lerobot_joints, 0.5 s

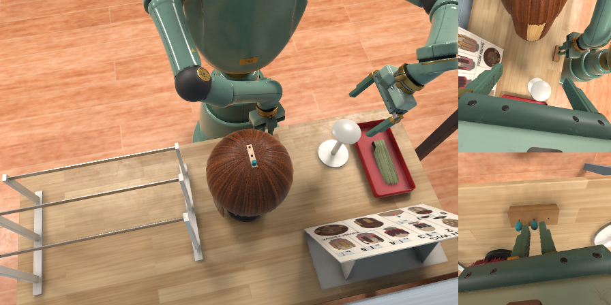R joints 87 -3 -129 99 -140 67 -90, 347 27 70, 20 3 -98, -18 98 -1, 18. L joints 95 52 -75 93 143 -101 -17, 505 207 406, 0 -50 -87, -100 0 -1, 110. Torso joints 357. Base. Camera 920 -231 1205, -42 9 -90, 20 98 0
{"right_j1.pos": 87.2, "right_j2.pos": -3.1, "right_j3.pos": -129.3, "right_j4.pos": 99.1, "right_j5.pos": -139.8, "right_j6.pos": 67.2, "right_j7.pos": -89.8, "right_grip.pos": 16, "left_j1.pos": 94.6, "left_j2.pos": 52.0, "left_j3.pos": -75.1, "left_j4.pos": 93.0, "left_j5.pos": 142.9, "left_j6.pos": -100.7, "left_j7.pos": -16.9, "left_grip.pos": 100, "t1.pos": 356.7, "forward.pos": 0.0, "left.pos": 0.0, "turn_left.pos": 0.0}

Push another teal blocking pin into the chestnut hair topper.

{"right_j1.pos": 85.7, "right_j2.pos": -3.3, "right_j3.pos": -130.0, "right_j4.pos": 97.4, "right_j5.pos": -140.8, "right_j6.pos": 66.2, "right_j7.pos": -89.6, "right_grip.pos": 0, "left_j1.pos": 94.5, "left_j2.pos": 52.0, "left_j3.pos": -75.1, "left_j4.pos": 93.0, "left_j5.pos": 142.9, "left_j6.pos": -100.6, "left_j7.pos": -17.0, "left_grip.pos": 100, "t1.pos": 356.8, "forward.pos": 0.1, "left.pos": 0.2, "turn_left.pos": 0.0}
